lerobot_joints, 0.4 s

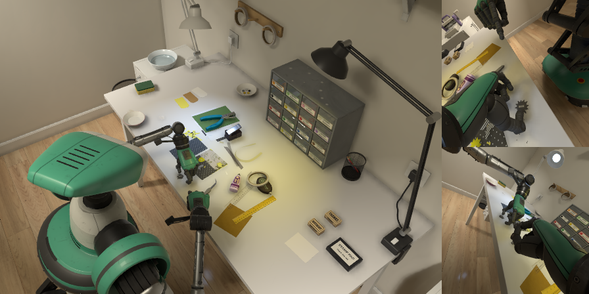R joints 21 27 -39 129 40 -58 -7, 392 57 69, 14 34 -93, 46 81 37, 0, tips 33 78 94, 29 106 124, 5 40 64, -10 37 59, -22 37 54. L joints 36 43 -20 89 85 -97 -68, 455 252 4, -17 2 -99, 2 100 1, 33, tips 16 -13 110, 15 -80 111, 6 -44 74, -10 -40 66, -22 -39 60. Torso joints 190. Camera -10 -714 1280, 39 58 -72, 83 -56 0
{"right_j1.pos": 21.3, "right_j2.pos": 27.4, "right_j3.pos": -39.1, "right_j4.pos": 128.8, "right_j5.pos": 40.4, "right_j6.pos": -57.8, "right_j7.pos": -6.8, "right_grip.pos": 0, "right_thumb_x.pos": 33.2, "right_thumb_y.pos": 78.0, "right_thumb_z.pos": 94.0, "right_index_x.pos": 28.5, "right_index_y.pos": 106.1, "right_index_z.pos": 124.0, "right_middle_x.pos": 5.2, "right_middle_y.pos": 40.0, "right_middle_z.pos": 63.9, "right_ring_x.pos": -9.9, "right_ring_y.pos": 37.4, "right_ring_z.pos": 58.9, "right_little_x.pos": -22.1, "right_little_y.pos": 37.5, "right_little_z.pos": 54.4, "left_j1.pos": 35.6, "left_j2.pos": 42.8, "left_j3.pos": -20.4, "left_j4.pos": 88.9, "left_j5.pos": 84.9, "left_j6.pos": -97.3, "left_j7.pos": -68.3, "left_grip.pos": 35, "left_thumb_x.pos": 15.5, "left_thumb_y.pos": -13.4, "left_thumb_z.pos": 109.7, "left_index_x.pos": 15.1, "left_index_y.pos": -80.0, "left_index_z.pos": 110.9, "left_middle_x.pos": 6.2, "left_middle_y.pos": -43.5, "left_middle_z.pos": 74.3, "left_ring_x.pos": -9.8, "left_ring_y.pos": -40.3, "left_ring_z.pos": 66.0, "left_little_x.pos": -21.7, "left_little_y.pos": -39.0, "left_little_z.pos": 59.5, "t1.pos": 189.6}

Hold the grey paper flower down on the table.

{"right_j1.pos": 21.3, "right_j2.pos": 27.4, "right_j3.pos": -39.1, "right_j4.pos": 128.8, "right_j5.pos": 40.4, "right_j6.pos": -57.7, "right_j7.pos": -6.8, "right_grip.pos": 0, "right_thumb_x.pos": 33.2, "right_thumb_y.pos": 77.9, "right_thumb_z.pos": 93.9, "right_index_x.pos": 29.2, "right_index_y.pos": 110.4, "right_index_z.pos": 122.0, "right_middle_x.pos": 5.2, "right_middle_y.pos": 40.1, "right_middle_z.pos": 63.8, "right_ring_x.pos": -9.9, "right_ring_y.pos": 36.9, "right_ring_z.pos": 59.5, "right_little_x.pos": -21.8, "right_little_y.pos": 37.2, "right_little_z.pos": 54.3, "left_j1.pos": 38.4, "left_j2.pos": 42.6, "left_j3.pos": -20.3, "left_j4.pos": 88.9, "left_j5.pos": 85.5, "left_j6.pos": -99.4, "left_j7.pos": -66.5, "left_grip.pos": 34, "left_thumb_x.pos": 15.0, "left_thumb_y.pos": -13.7, "left_thumb_z.pos": 109.7, "left_index_x.pos": 15.2, "left_index_y.pos": -79.7, "left_index_z.pos": 110.0, "left_middle_x.pos": 6.2, "left_middle_y.pos": -43.6, "left_middle_z.pos": 74.0, "left_ring_x.pos": -9.9, "left_ring_y.pos": -40.5, "left_ring_z.pos": 65.4, "left_little_x.pos": -21.2, "left_little_y.pos": -39.0, "left_little_z.pos": 58.7, "t1.pos": 189.8}
